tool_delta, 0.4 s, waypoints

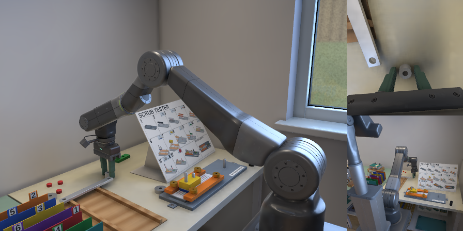R -257 493 1090, 0 100 0, -73 0 69, 37. Base. Camera 508, 0 24 97, 100 1 0

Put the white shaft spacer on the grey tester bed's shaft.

R500500500500500500463 B500500500
